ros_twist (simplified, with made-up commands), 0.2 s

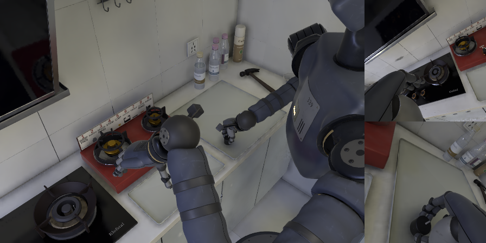R 258 -375 37, 0 0 -100, 37 -93 0, 27, tips 16 26 124, 24 69 125, 6 68 125, -10 40 61, -21 40 55. L 494 150 435, 0 0 -100, -91 41 0, 96, tips 15 12 123, 21 -106 124, 4 -106 125, -13 -107 122, -28 -104 102. Base. Camera 357 603 1026, 8 -73 -67, -100 -8 -3

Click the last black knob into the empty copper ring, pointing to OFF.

right_twist: {linear: {x: 0.087, y: 0.009, z: 0.103}, angular: {x: 0.00, y: 0.00, z: 0.26}}
right_gripper: {position: 0.013}
right_thumb: {thumb_x: 0.000, thumb_y: 0.000, thumb_z: 0.000}
right_index: {index_x: 0.000, index_y: 0.000, index_z: 0.000}
right_middle: {middle_x: 0.000, middle_y: 0.000, middle_z: 0.000}
right_ring: {ring_x: 0.000, ring_y: -0.001, ring_z: -0.013}
right_little: {little_x: -0.002, little_y: -0.001, little_z: -0.008}
left_twist: {linear: {x: 0.000, y: 0.000, z: 0.000}, angular: {x: 0.00, y: 0.00, z: 0.00}}
left_gripper: {position: 0.096}
left_thumb: {thumb_x: 0.000, thumb_y: 0.000, thumb_z: 0.000}
left_index: {index_x: 0.000, index_y: 0.000, index_z: 0.000}
left_middle: {middle_x: 0.000, middle_y: 0.000, middle_z: 0.000}
left_ring: {ring_x: 0.000, ring_y: 0.000, ring_z: 0.000}
left_little: {little_x: 0.000, little_y: 0.000, little_z: 0.000}
cmd_vel: {linear: {x: 0.000, y: 0.000}, angular: {z: 0.00}}
